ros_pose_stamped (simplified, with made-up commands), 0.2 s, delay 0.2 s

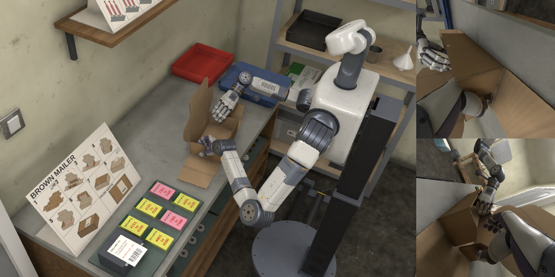R 550 -81 69, 40 45 -80, -29 89 35, 56, tips 15 12 124, 21 82 126, 4 83 125, -12 84 122, -27 82 111. L 534 127 19, 72 22 -66, -11 97 20, 0, tips 17 -41 122, 20 -54 124, 4 -51 123, -12 -51 121, -28 -53 109. Base. Camera -47 1266 1346, 31 -65 -69, -88 -48 5
right_pose: {position: {x: 0.5502, y: -0.0811, z: 0.0692}, orientation: {x: -0.101, y: 0.943, z: 0.212, w: 0.235}}
right_gripper: {position: 0.0558}
right_thumb: {thumb_x: 0.0152, thumb_y: 0.0115, thumb_z: 0.1242}
right_index: {index_x: 0.0210, index_y: 0.0822, index_z: 0.1256}
right_middle: {middle_x: 0.0040, middle_y: 0.0825, middle_z: 0.1253}
right_ring: {ring_x: -0.0123, ring_y: 0.0835, ring_z: 0.1215}
right_little: {little_x: -0.0265, little_y: 0.0818, little_z: 0.1111}
left_pose: {position: {x: 0.5338, y: 0.1267, z: 0.0192}, orientation: {x: -0.007, y: 0.910, z: 0.116, w: 0.398}}
left_gripper: {position: 0.0000}
left_thumb: {thumb_x: 0.0166, thumb_y: -0.0408, thumb_z: 0.1219}
left_index: {index_x: 0.0201, index_y: -0.0541, index_z: 0.1237}
left_middle: {middle_x: 0.0043, middle_y: -0.0509, middle_z: 0.1231}
left_ring: {ring_x: -0.0124, ring_y: -0.0511, ring_z: 0.1213}
left_little: {little_x: -0.0276, little_y: -0.0532, little_z: 0.1094}
base: {forward: 0.0000, left: 0.0000, turn_left: 0.000}

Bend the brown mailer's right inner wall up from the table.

right_pose: {position: {x: 0.5558, y: -0.0805, z: 0.0509}, orientation: {x: -0.080, y: 0.944, z: 0.109, w: 0.300}}
right_gripper: {position: 0.0451}
right_thumb: {thumb_x: 0.0152, thumb_y: 0.0159, thumb_z: 0.1244}
right_index: {index_x: 0.0210, index_y: 0.0771, index_z: 0.1253}
right_middle: {middle_x: 0.0041, middle_y: 0.0771, middle_z: 0.1253}
right_ring: {ring_x: -0.0123, ring_y: 0.0781, ring_z: 0.1215}
right_little: {little_x: -0.0274, little_y: 0.0837, little_z: 0.1093}
left_pose: {position: {x: 0.5331, y: 0.1310, z: 0.0025}, orientation: {x: -0.004, y: 0.906, z: 0.117, w: 0.408}}
left_thumb: {thumb_x: 0.0179, thumb_y: -0.0615, thumb_z: 0.1122}
left_index: {index_x: 0.0200, index_y: -0.0433, index_z: 0.1192}
left_middle: {middle_x: 0.0046, middle_y: -0.0463, middle_z: 0.1210}
left_ring: {ring_x: -0.0124, ring_y: -0.0510, ring_z: 0.1213}
left_little: {little_x: -0.0277, little_y: -0.0531, little_z: 0.1094}
